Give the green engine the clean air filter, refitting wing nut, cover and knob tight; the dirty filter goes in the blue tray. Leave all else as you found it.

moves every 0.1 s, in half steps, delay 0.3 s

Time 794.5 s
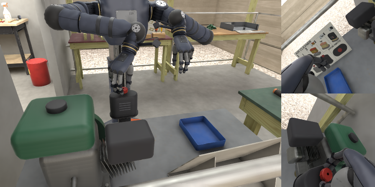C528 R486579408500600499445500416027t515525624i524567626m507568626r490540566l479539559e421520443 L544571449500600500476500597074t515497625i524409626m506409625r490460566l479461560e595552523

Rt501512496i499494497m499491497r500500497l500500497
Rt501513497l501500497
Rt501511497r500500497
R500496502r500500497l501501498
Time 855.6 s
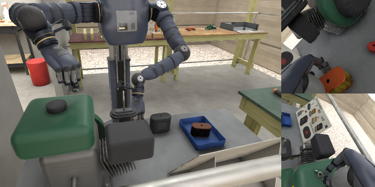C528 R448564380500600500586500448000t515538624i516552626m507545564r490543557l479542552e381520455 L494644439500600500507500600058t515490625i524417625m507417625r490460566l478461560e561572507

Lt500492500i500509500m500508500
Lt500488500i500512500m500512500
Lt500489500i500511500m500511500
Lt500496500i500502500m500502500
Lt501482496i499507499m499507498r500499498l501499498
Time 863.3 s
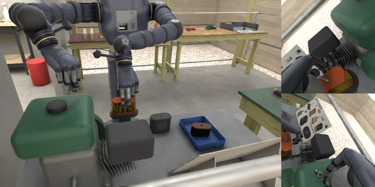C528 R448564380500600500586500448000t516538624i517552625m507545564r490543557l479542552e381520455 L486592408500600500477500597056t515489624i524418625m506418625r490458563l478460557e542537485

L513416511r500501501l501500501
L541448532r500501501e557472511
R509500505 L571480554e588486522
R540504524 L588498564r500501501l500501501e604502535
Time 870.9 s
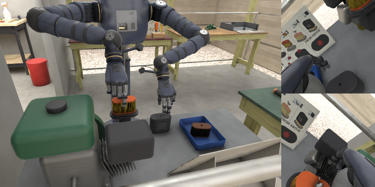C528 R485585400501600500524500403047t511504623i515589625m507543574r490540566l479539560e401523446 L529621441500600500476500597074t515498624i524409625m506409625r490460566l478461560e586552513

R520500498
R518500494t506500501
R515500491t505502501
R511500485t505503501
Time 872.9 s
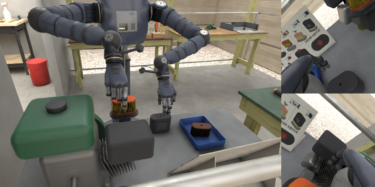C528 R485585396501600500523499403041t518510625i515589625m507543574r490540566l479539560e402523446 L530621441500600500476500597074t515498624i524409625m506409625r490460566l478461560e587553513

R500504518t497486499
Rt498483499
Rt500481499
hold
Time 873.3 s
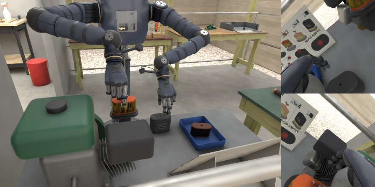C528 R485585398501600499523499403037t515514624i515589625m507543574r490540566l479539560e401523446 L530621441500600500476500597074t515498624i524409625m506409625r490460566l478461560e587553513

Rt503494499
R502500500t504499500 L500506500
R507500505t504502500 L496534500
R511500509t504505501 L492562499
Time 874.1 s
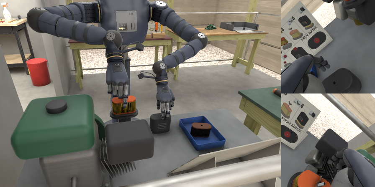C528 R486586401500600500524500403055t515497624i515589625m507543574r490540566l479539560e403524445 L528631441500600500476500597074t515498624i524409625m506409625r490460566l478461560e583558513

R517498488t503510500 L500518500
R515498485t500510500
R508500481t498508500 L502500498
R504498482t498507500
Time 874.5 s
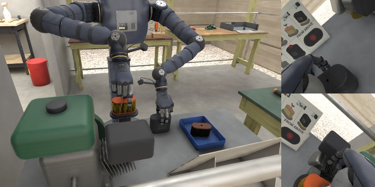C528 R490586401500600500524500403050t520501624i515589625m507543574r490540566l479539560e406524445 L528637441500600500476500597074t515498624i524409625m506409625r490460566l478461560e582561513

R502498482t498505500
R498498482t498505501
R492500483t498504501
R489502485
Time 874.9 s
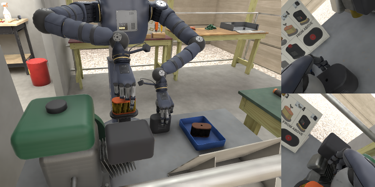C528 R492586397501600500524500403045t518506624i515589625m507543574r490540566l479539560e408524444 L529637441500600500476500597074t515498624i524409625m506409625r490460566l478461560e582561513

R485502489t498503500
R483500492t498502500
R482500496t498501500
R480500502t498500500
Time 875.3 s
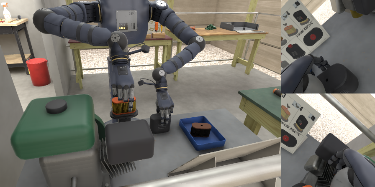C528 R490586394501600500523500403044t518508625i515589625m507543574r490540566l479539560e407524444 L529637441500600500476500597074t515498624i524409625m506409625r490460566l478461560e582561513

R480502506t497498500
R483502510e484492503
R485502515t497496500
R490502519t496495499
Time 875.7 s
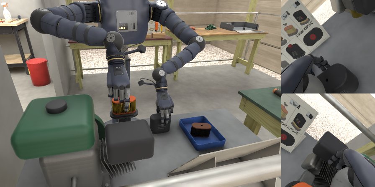C528 R486586394501600500523500403042t519510625i515589625m507543574r490540566l479539560e404524445 L529637441500600500476500597074t515498624i524409625m506409625r490460566l478461560e582561513

R494502519t496493499
R498502520t497492499
R504502522t498491499
R510500521t500492500
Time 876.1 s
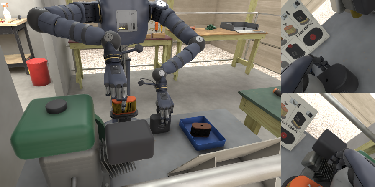C528 R484586397501600500523500403041t517510624i515589625m507543574r490540566l479539560e402523446 L529638441500600500476500597074t515498624i524409625m506409625r490460566l478461560e582561513

R516500517t502493500
R517500512
R519500508t504497500
R518500502t504499500
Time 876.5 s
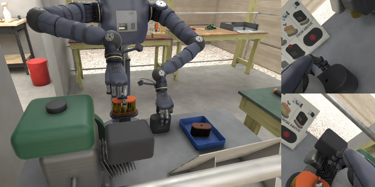C528 R485586400501600500524500403048t513504624i515589625m507543574r490540566l479539560e401524446 L528637441500600500476500597074t515498624i524409625m506409625r490460566l478461560e582561513

R518500498t504500500
R517500492t504502500
R515500489
R511500487t503504500 L500500500
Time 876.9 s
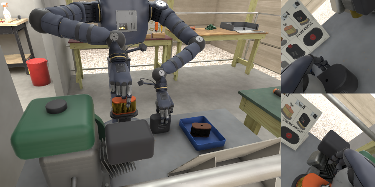C528 R489586401501600500524500403051t515500624i515589625m507543574r490540566l479539560e405524445 L528637441500600500476500597074t515498624i524409625m506409625r490460566l478461560e582561513

R506498483t503504500
R502498482t502505501
R498500482t502505501
R494500482t501506501
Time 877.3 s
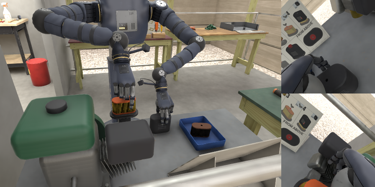C528 R492586398501600500524500403050t517501624i515589625m507543574r490540566l479539560e408524444 L528637441500600500476500597074t515498624i524409625m506409625r490460566l478461560e582561513

R489500485t500507500
R485502487
R483502492t498506500
R480500496t497504500e484494503
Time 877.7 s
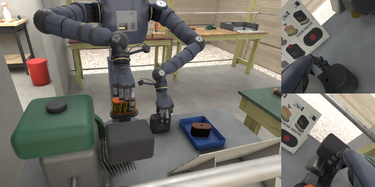C528 R491586395501600500524500403049t520503624i515589625m507543574r490540566l479539560e408525444 L529637441500600500476500597074t515498624i524409625m506409625r490460566l478461560e582561513

R478500500t495503500e482492504
R478502506t495500500
R481504512t495498500
R485502513t495496500
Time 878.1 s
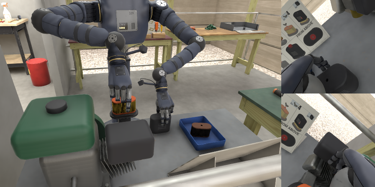C528 R487586393501600500523500403042t521509624i515589625m507543574r490540566l479539560e405524445 L529638441500600500476500597074t515498624i524409625m506409625r490460566l478461560e582561513

R490502517t495494500
R492502521t496493500
R496502522t496492500
R502502522t497489499
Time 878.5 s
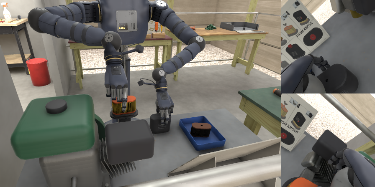C528 R485586395501600500523500403040t518511624i515589625m507543574r490540566l479539560e403524445 L528637441500600500476500597074t515498624i524409625m506409625r490460566l478461560e582561513

R506504522t497486499
R510502521t500486499
R513502515t502490499
R515500507t503494499
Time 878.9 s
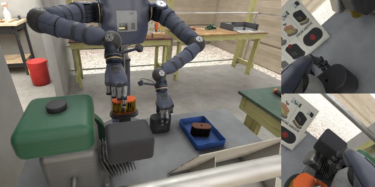C528 R485586399501600500523500403044t513507624i515589625m507543574r490540566l479539560e402524446 L528638441500600500476500597074t515498624i524409625m506409625r490460566l478461560e582561513

R514500503t504497500
R514500501t504500500
R512500499t505503501
R512500497t504504500
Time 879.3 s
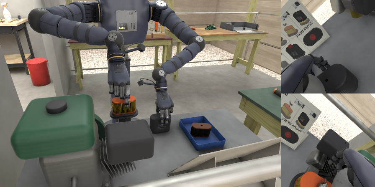C528 R487586401500600500524500403053t513498623i515589625m507543574r490540566l479539560e403524445 L528637441500600500476500597074t515498624i524409625m506409625r490460566l478461560e582561513

R512500495t504505501
R511500493t504506500
R509500491t504507501
R507500489t504508501
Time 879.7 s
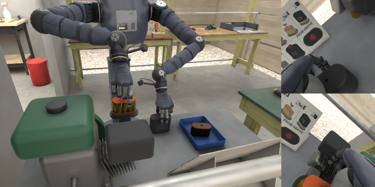C528 R490586400500600500524500403052t515499624i515589625m507543574r490540566l479539560e406525445 L528637441500600500476500597074t515498624i524409625m506409625r490460566l478461560e582561513

R507498485t504508501
R504500484t504510501
R502500484t504512501
R500500482t504514501
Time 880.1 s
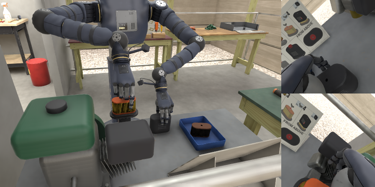C528 R491586399500600500524500403053t515499624i515589625m507543574r490540566l479539560e407525444 L528637441500600500476500597074t515498624i524409625m506409625r490460566l478461560e582561513

R501500484t503516501
Rt503518500
Rt502519500
Rt502520500
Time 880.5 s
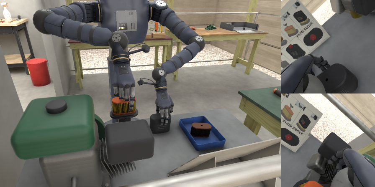C528 R491586398500600500524500403055t517496624i515589625m507543574r490540566l479539560e408525444 L528637441500600500476500597074t515498624i524409625m506409625r490460566l478461560e582561513

Rt502520500
Rt501520500
Rt501521500 L501504494
Rt501521500 L503506492
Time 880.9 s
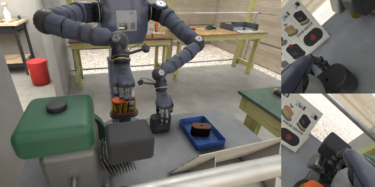C528 R491586398500600501524500403054t517498624i515589625m507543574r490540566l479539560e408525444 L528637441500600500476501597074t515498624i524409625m506409625r490460566l478461560e582561513

Rt501522500
Rt501523500
hold
Rt501524500
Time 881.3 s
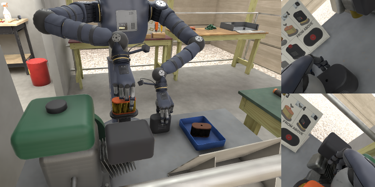C528 R491586398500600501524500403053t516498624i515589625m507543574r490540566l479539560e408525444 L529637441500600500476501597074t515498624i524409625m506409625r490460566l478461560e581561513

R501498488t501525500 Lt500495500i500505500m500505500
R502496498t501526500e498490500 Lt500488500i500512500m500512500
R501496506 Li500512500m500512500
R493496511t502524499 Lt500496500i500502500m500502500
R487484509t503521499 Lt501481498i499508500m500507499r500499498l501499498
R490446503500498500500 Lt502464492i498516498m499515496r500500497
R490414505t501512499 Lt503458487i498522496m499521494r500500497l501500497
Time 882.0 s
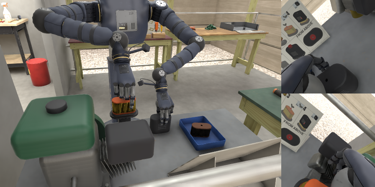C528 R491586400500600500524500403045t515506625i515589625m507543574r490540566l479539560e407524444 L529638440500600500476500597056t515489625i524419625m506419625r490460566l478461560e581561513

R475432534500496500500t500496500e463464511 Lt504459488r500500497l501500497
R458464564500494500500t498484501e444476519 Li499524495m500523493r500500497
R447490581t498483501e438492522 Lt503464490i499521496m500520495r500500497l500500498e500498498
R444504588500496500500t498488500e434502526 L498490502t502471494i499516498m500516497r500500497l500500498
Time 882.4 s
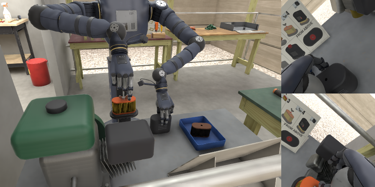C528 R489574402501600500525500403028t517524624i515589625m507543574r490540566l479539560e401518446 L529638440500600500476500597052t515486624i523419625m506419625r490460563l479461557e581561513

R444514586500496500500e438508528 L498450500t501479496i499512499m499511498l500500498
R446526583502496502500e442512527 L500408500t501484498i499509499m500509499r500499497l500499498
R447544575502494502500 L500388498t501489499i499507500m500507499l500499498
R451566561502494500500 L500390500t501491499i499505499m500505499l500499498
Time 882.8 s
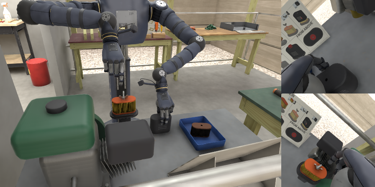C528 R477572420501600499529499404045t515506625i515589625m507543574r490540566l479539560e387518452 L529636441500600500476500597053t515487625i524419625m507419625r490460560l479461554e583559513

R459584538502494500500 L500392500t501488499i499506500m500506499r500499499
R472584519 L500400498t501481497i499510499m499509498l500499499e517448488
R487552507500498500500e491518507 L500442500t502471494i499515498m499514497r499498500l500499500e511464491
R496516502 L500482500t502466492i499517497m499517496r499498499e502490496
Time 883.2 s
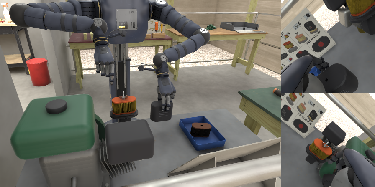C528 R466584435501600500533499405046t515505624i515589625m507543574r490540566l479539560e376524458 L529612440500600499476501597054t515488624i523419625m506419625r490459557l478459552e588547512

Li499518497
Lt502468493i499517497m500516496
Lt502471494i499515498m500514497l500500499
Lt501475495i499513498m500512497
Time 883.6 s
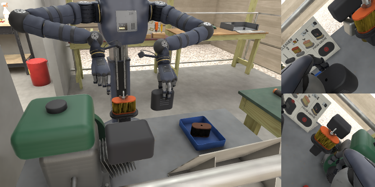C528 R464593437501600500534499406046t515505624i515589625m507543574r490540566l479539560e375527459 L529602440500600500476500597053t515487624i523420625m506420625r490457557l478458551e589543511

L498498502t501480497i499510499m500510498
L498496504t500485498i500508499m500507498
Lt501486499i500507500m500507499
Lt501486499m500506499
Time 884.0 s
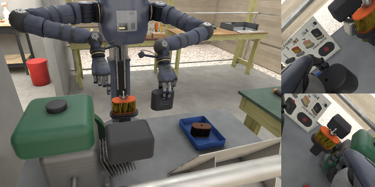C528 R464593437501600500534499406046t515505624i515589625m507543574r490540566l479539560e375526459 L529602440500600500476500597053t515488624i524420625m506420625r490457556l478458551e589543511

L500500500t501481498i499509499m500509499
Lt502474495i499512498m499512497
Rt500499500i500501500m500500501 Lt502474495i499513498m499513497
Rt500496500i502505500m499501510
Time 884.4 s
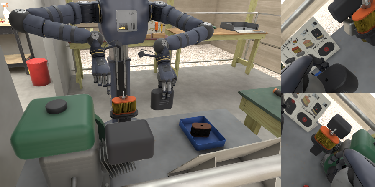C528 R464593437501600500534499406046t515505624i515589625m507543574r490540566l479539560e375526459 L528601441500600500476500597054t515488625i524420626m507419625r490457556l478458551e589543511

Rt500491500i505510500m498511531
Rt500486499i506511500m499540547
Rt500487498i506511499m500553539
Ri504507499m502546519
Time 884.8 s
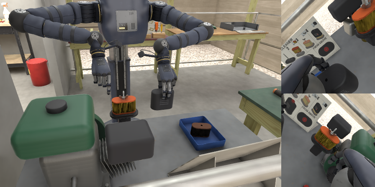C528 R464593437501600500534499406050t515502625i516592625m506543580r490540566l479539560e375526459 L528601441500600500476500597053t515488624i524420626m506420625r490457556l478458551e589543511

Rm502529503
Rt500499500
hold
hold
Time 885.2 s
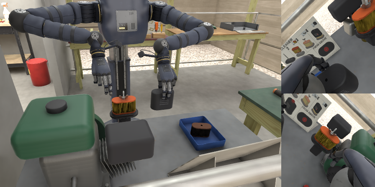C528 R464593437501600500534499406096t515488623i523605624m506597626r490540566l479539560e375526459 L528601441500600500476500597053t515488624i524420626m506420625r490457556l478458551e589543511

Lt502477496i499512498m500511497
R496520498t500512502i500493501m500493500 L500478500t502478497i499511499
R490562497500498500500i500488501m500488500 L500436500m500510498
R486592495500496500500t500512501i500487501m500489500 L500402500t501478497
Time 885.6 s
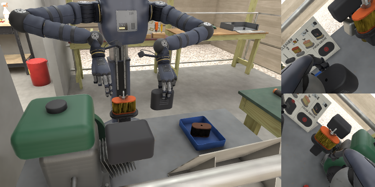C528 R464593437501600500534499406096t515488623i523606624m507606626r490540566l479539560e375526459 L528601441500600500476500597053t515488624i524420626m506420625r490457556l478458551e589543511

R484602496500494500500t500510500i500489500m500489500e502538504 L498392500e507442493
R482602496t500509500i500489500m500488500e506536501 L498394500e503440492
R481602494500496500500t500510500i500490500m500488500e508538501 L500394500e499444494
R483602494500496500500t500510500i500490500m500488500e510544503 L491402493e491448485
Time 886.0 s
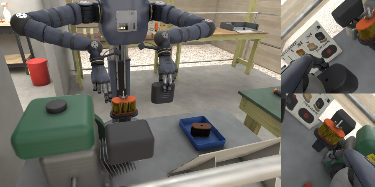C528 R462605436501600500535500406080t515500625i523594626m507595626r490540566l479539560e375532460 L528589441500600499476501597053t515488624i524420626m507420625r490457556l478458551e590537510

R484602496498496500500t500508500i500496500m500495500e514546503 L472416477
R486582497498496500500t500502500i500496500m500496500 L452442462
R492540499500498498500t500502500 L439472451
Rt500505499i500496499m500495499r500500499l500500499 L433494448
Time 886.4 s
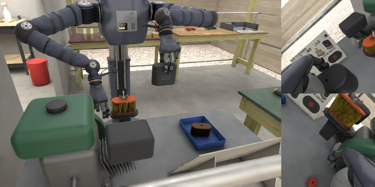C528 R458630434500600500539500408052t515513625i523580626m507580626r490540566l479539560e378543460 L527564439500600500476501597053t515488624i524420626m507420625r490457556l478458551e588523506

R500498500t500502500i500499500m500499500r500501500l500499500 L433500448
L433502448
R500500500m500502500 L433502448e430492462
Rt500499500 L433502448500502500500
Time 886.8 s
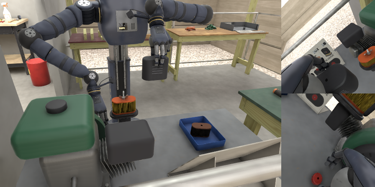C528 R456639434501600500540500408046t515516625i523577625m507577625r490540566l479539560e378545460 L515559430501600500476500597053t515488624i524420626m507420625r490457556l478458551e577521497

Rl500501500 L433500448
L433502448e421488475
Rr500499500 L433502448e414474478
L446500459e433482488
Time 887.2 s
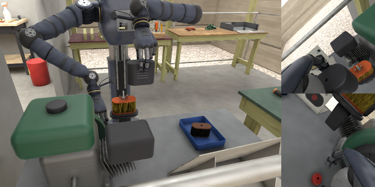C528 R456639434501600500540500408046t515516625i523577626m507577625r490541566l479538560e379545460 L498559417501600501477499597053t515488624i524420626m507420625r490457556l478458551e556519487

L474498478
hold
hold
hold
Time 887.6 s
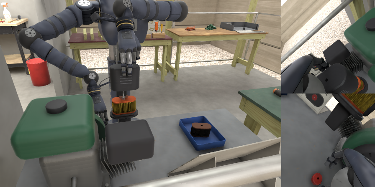C528 R456638434501600500540500408046t515516625i523577626m507577625r490540566l478539560e379545460 L485560408501600501477499597053t515488624i524420626m507420625r490457556l478458551e542516483

L500498502498500500500
L498500500
L498508500
L500516502
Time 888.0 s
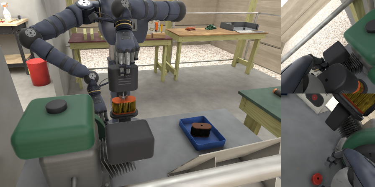C528 R456638434501600500540500408046t515516625i523577626m507577625r490540566l478539560e379545460 L486560407501600501477500597053t515488624i524420626m507420625r490457556l478458551e542516484

L500520502
L500520500
L500526500
L500536500
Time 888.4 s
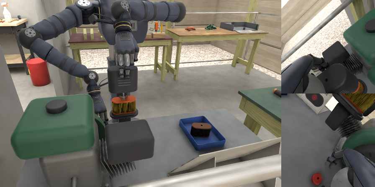C528 R456639434501600500540500408046t515516625i523577626m507577625r490540566l478539560e379545460 L485562408501600500477500597053t515488624i524420626m507420625r490457556l478458551e542518483

L502546502
R500502500 L502550502
R500526500 L500552500
R498554502 L500552500e500522502
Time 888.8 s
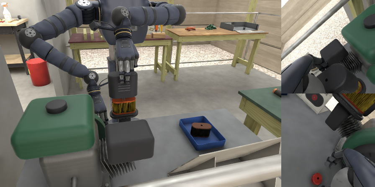C528 R456638434501600500540500408046t515516625i523577626m507577625r490540566l478539560e379545460 L485568407501600500477500597053t515488624i524420626m507420625r490457556l478458551e542521483

R498554502 L500550500
R500540500 L500544500
R500528500 L498534502
R500524500 L500522502t502479497
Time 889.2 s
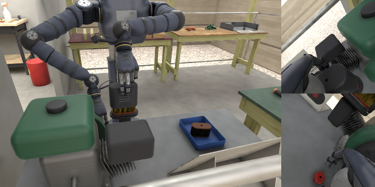C528 R456645434501600500540500408046t515516625i523577626m507577625r490540566l478539560e380549461 L485579408500600500477500597053t515488624i524420626m507420625r490457556l478458551e542527483

R500514500 L500512502e500516502
hold
hold
hold
